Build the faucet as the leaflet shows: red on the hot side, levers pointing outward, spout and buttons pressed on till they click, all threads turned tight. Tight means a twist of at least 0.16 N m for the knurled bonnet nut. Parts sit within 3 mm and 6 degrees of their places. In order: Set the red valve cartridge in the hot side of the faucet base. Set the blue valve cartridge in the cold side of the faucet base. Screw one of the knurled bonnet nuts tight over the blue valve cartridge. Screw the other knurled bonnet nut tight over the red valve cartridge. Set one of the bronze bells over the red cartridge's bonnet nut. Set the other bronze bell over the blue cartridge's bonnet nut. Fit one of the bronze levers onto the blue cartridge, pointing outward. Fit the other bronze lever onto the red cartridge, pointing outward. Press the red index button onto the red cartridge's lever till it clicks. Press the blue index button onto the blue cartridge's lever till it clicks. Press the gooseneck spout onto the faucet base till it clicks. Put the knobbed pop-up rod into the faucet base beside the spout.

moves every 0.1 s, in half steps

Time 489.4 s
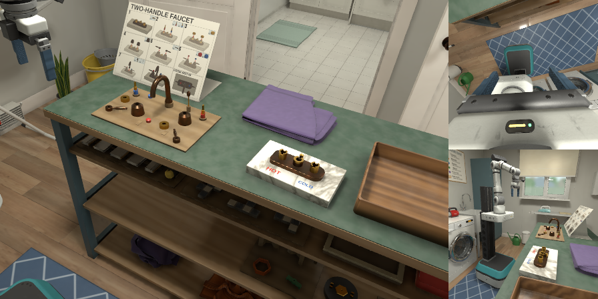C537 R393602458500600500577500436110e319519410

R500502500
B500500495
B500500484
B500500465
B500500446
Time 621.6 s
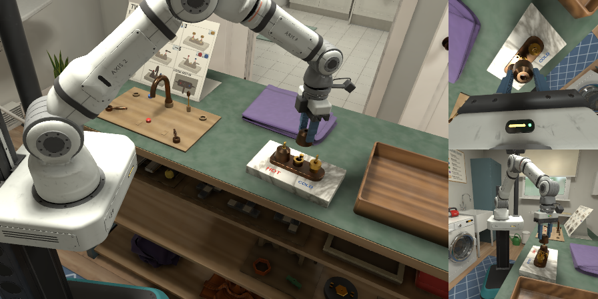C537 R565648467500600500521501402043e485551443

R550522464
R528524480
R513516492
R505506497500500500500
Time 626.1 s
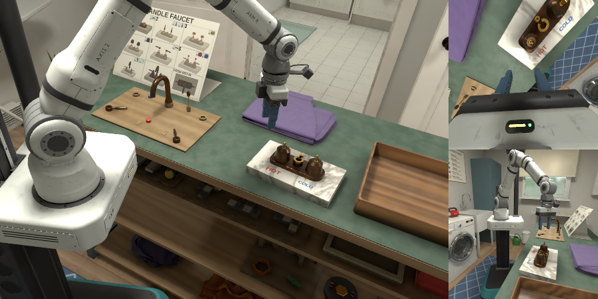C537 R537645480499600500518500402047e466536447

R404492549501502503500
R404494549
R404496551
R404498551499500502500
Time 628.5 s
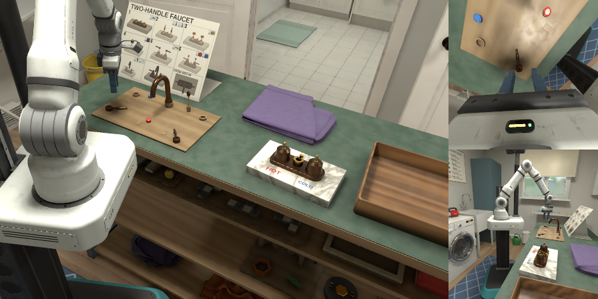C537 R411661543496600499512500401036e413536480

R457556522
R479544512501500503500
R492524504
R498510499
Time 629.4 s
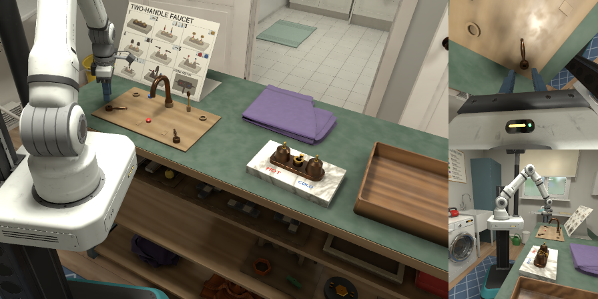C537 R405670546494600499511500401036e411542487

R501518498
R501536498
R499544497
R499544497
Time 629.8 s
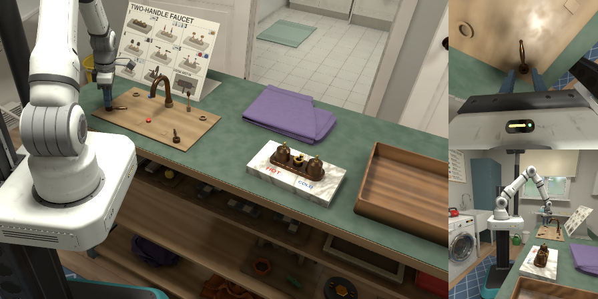C537 R405677546494600499511500401036e410545491

R499538496
R499530497
R500516500
R500506500
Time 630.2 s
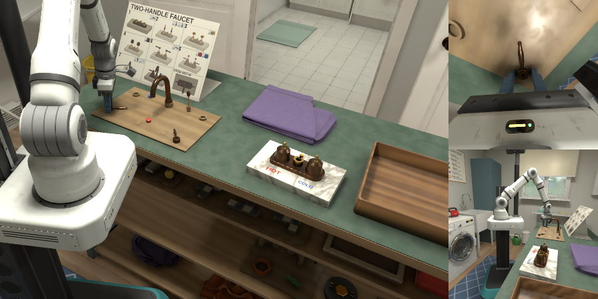C537 R405682545494600499511500401036e410548494

hold
R500502500500498500465
hold
R500502500500500500500
hold
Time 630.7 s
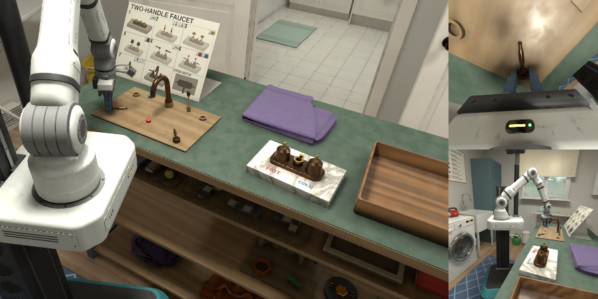C537 R405682545494600499512500401024e410548494

hold
hold
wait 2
R509488490500502500500
R522472478500504500500
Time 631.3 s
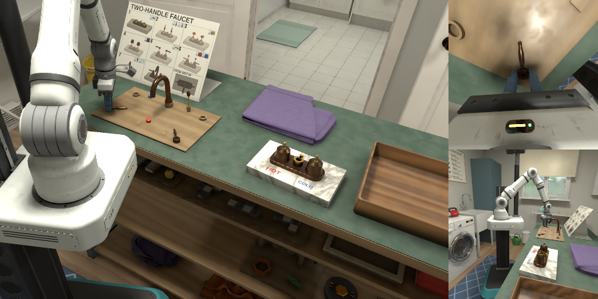C537 R405681545494600499511500401023e411547493

R543464457500506500500
R560466439500510500500
R569470430500512500500
R575474425499512497500
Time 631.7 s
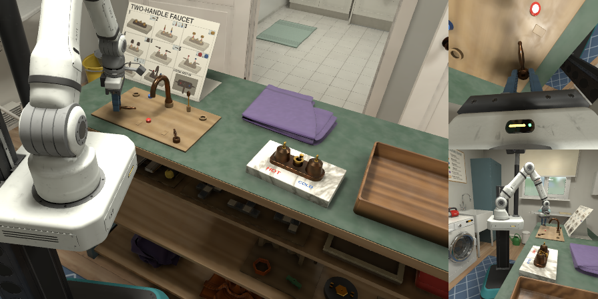C537 R417673533494600500505501400023e417538483

R577476426499510497500
R578478427499510497500
R580480429499512497500
R582482430499512497500
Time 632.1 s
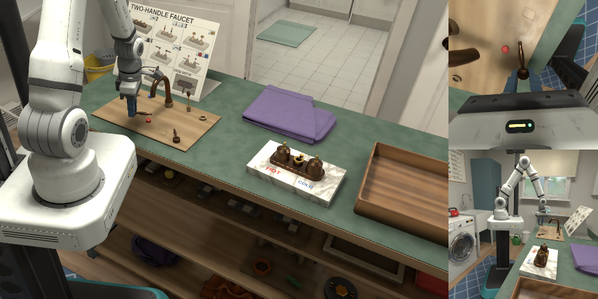C537 R434668517495600501496500400023e425531471

R585484431499510497500
R587484433498510499500
R588484436498512499500
R589484438499512497500
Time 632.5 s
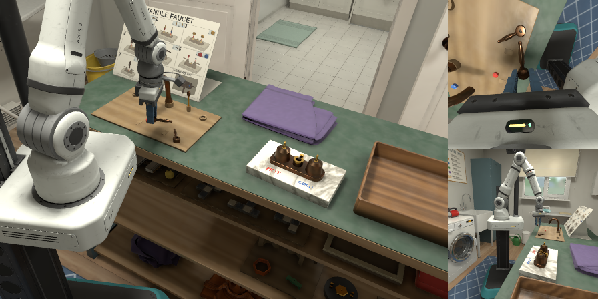C537 R452664503495600501488500401023e433527460

R591486441499510497500
R594486442499510497500
R596488445499512497500
R597488447499512497500
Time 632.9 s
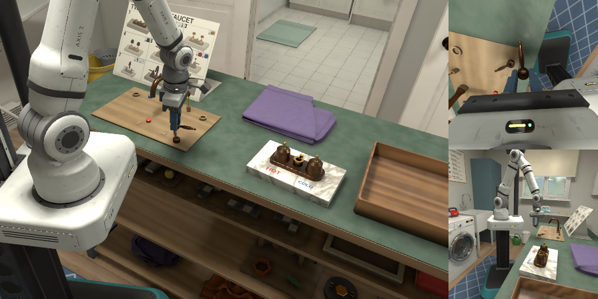C537 R472661490496600501480500402023e440526452

R600488450499510497500
R601488455499510497500
R602490457499512497500
R603490460499512497500
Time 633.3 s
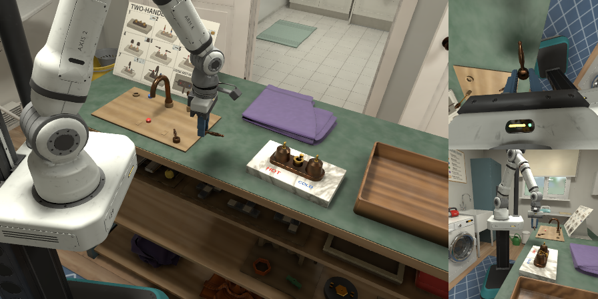C537 R493658480497600501471500404023e448527446

R605490462499510497500
R604492464499510497500
R605492467499512497500
R607492469499512497500
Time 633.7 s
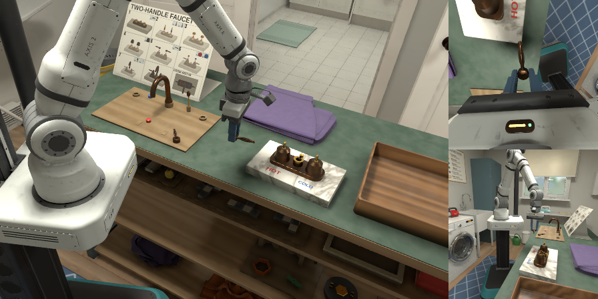C537 R515655472498600501463500407023e459531443

R607494474499510497500
R607496476499510497500
R608498478501512498500
R608498478501512498500
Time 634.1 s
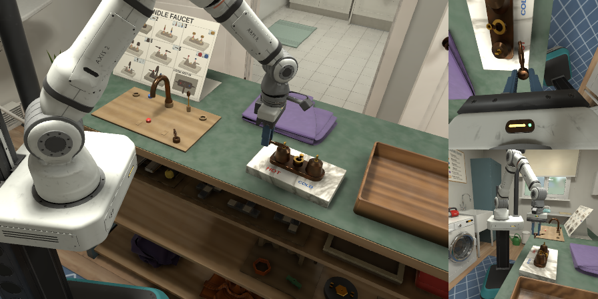C537 R539653467499600501456500410023e471539442

R607500480498510499500
R606502484499510497500
R603506487499512497500
R594510488501510498500
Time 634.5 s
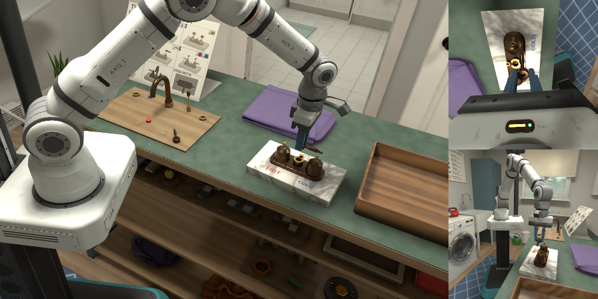C537 R562653463499600500449500414023e485551441

R570516491501508498500
R542520495
R518514497
R506506500
